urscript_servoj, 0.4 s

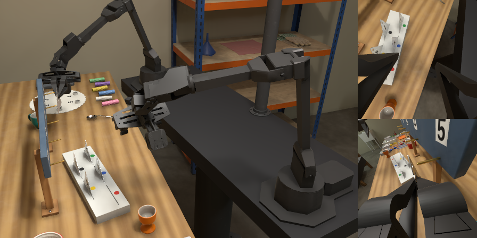R joints 6 22 100 81 56 66, 545 -255 171, 32 85 -41, 94 -35 0, 0. L joints 28 11 92 35 63 106, 422 161 211, 0 -58 -81, -100 -1 0, 66. Camera 748 990 740, -43 -76 -49, -87 49 1
servoj([0.0963, 0.3878, 1.7494, 1.4114, 0.9802, 1.1549]) # right
rq_move(255) # right
servoj([0.4827, 0.1918, 1.6045, 0.6172, 1.1073, 1.8435]) # left
rq_move(1) # left

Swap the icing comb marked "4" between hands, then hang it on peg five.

servoj([0.0870, 0.4348, 1.6780, 1.3921, 1.0011, 1.1825]) # right
